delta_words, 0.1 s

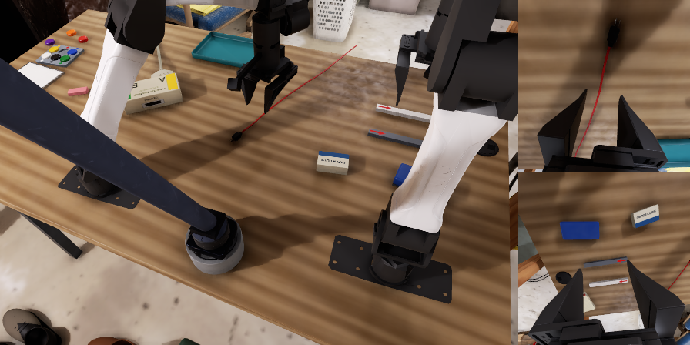R 264 409 464, -6 100 -4, -94 -5 34, 75. L -37 529 627, -2 100 -2, -79 0 62, 54. Camera 570, -5 78 62, 100 6 0

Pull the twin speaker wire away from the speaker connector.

L right 1 down 1 tipaway 0 close 9
